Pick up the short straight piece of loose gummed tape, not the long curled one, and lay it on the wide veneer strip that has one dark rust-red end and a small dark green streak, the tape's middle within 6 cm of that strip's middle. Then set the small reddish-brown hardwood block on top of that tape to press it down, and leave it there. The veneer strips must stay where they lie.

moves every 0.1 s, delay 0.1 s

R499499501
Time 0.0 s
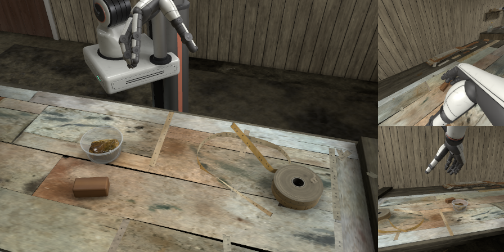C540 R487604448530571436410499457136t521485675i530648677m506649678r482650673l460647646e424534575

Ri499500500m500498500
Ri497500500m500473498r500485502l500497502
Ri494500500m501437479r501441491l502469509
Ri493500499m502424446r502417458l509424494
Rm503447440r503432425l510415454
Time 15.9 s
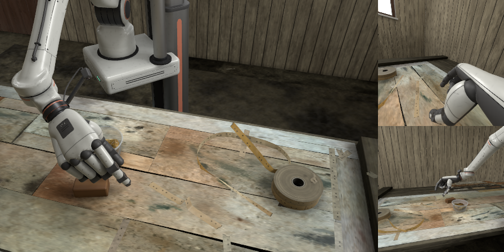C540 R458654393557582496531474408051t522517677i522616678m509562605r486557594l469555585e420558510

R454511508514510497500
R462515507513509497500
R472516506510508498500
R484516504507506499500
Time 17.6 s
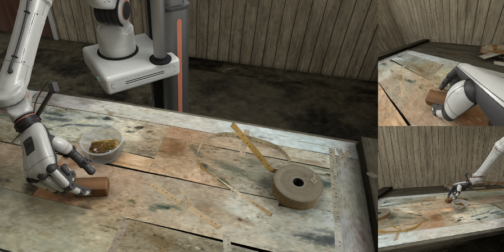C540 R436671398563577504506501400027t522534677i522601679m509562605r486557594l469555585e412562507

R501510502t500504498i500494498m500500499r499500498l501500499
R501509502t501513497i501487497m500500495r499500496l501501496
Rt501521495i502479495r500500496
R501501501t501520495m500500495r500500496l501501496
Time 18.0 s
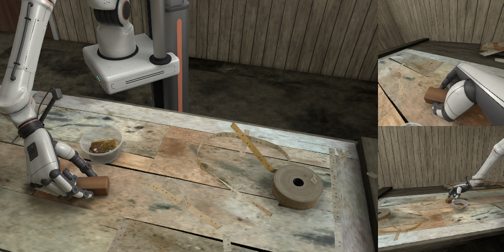C540 R436675398563577504506500400022t522536676i522597678m509562602r486557591l470556582e411564506

Rt501521495i503479495m500500496r500500496l501501496
Rm500500496r500500496
Rm500500496r500501496l500501497
Rm500500496r500501496l500501497
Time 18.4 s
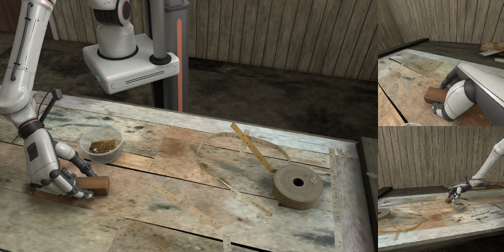C540 R436675398563577504506500400022t522536676i522596678m509562596r486557586l470557578e411565505

Rm500500496r500501496l500501497
Rm500500496r500501496l500501497
R501499502
R502492502499500501500m500501497r499502498l500501498
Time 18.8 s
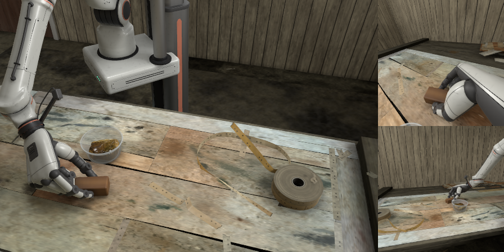C540 R436675398563577504506500400022t522536676i522596678m509562591r486559581l469559574e411565505

R504484501497499501500
R507477499496498501500
R512476499497499501500
R520476498499501501500
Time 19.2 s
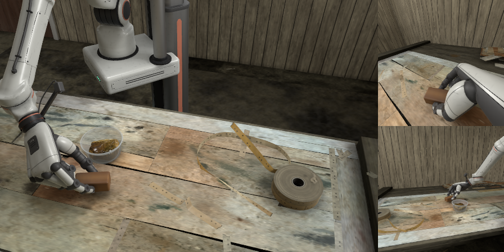C540 R438669397562578502507496400023t521536676i522596678m509563589r486560580l469559572e413562508

R527478497501505501500
R534480496502509501500
R539483496502512501500
R543487496503514501500
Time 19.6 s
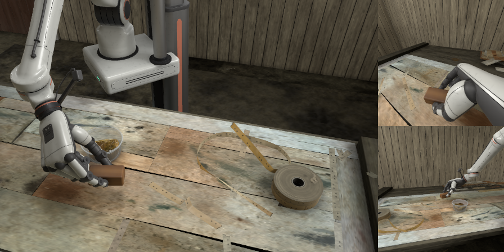C540 R451660395561579497497498400023t521536676i522596678m509563589r486560580l469559572e420555513

R545490495503515501500
R546492495502517501500
R545495496501517501500
R544497496500517500500
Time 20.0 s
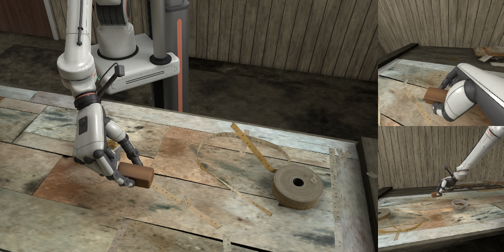C540 R470657392559580486474502404023t521536676i522596678m509563589r486560580l469559572e431550519

R541499496499518500500
R536501497499517499500
R531503498498516499500
R528504498497516499500
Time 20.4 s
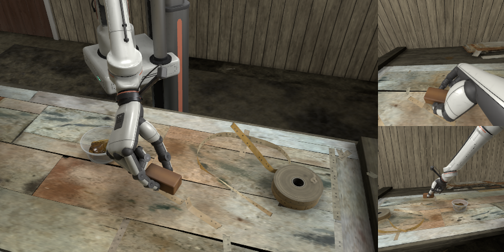C540 R487657390554579471450503414023t521536676i522596678m509563589r486560580l469559572e442550521

R528506498496516499500
R524509499496515499500
R520511499496513499500
R514515499498509500500
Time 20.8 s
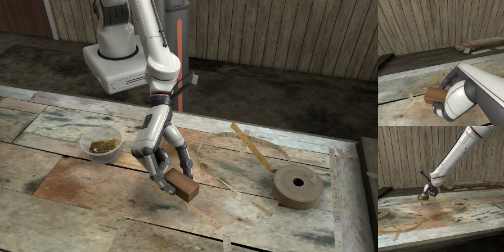C540 R498660388547576455431499427023t521536676i522596678m509563589r486560580l469559572e452553519

R510521500
R506521500501500500500t503521495m500501500r500501499
R502518500502500501500
R500513500
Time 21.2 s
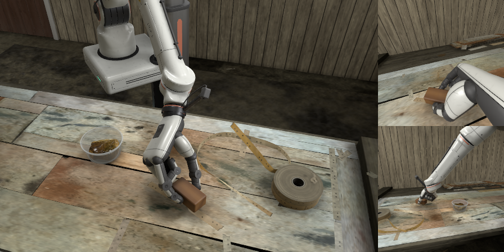C540 R502669387544576453427499431023t521536676i522596678m509564589r486560579l469559572e458559515

R499510501501500500500
R499506501
hold
hold
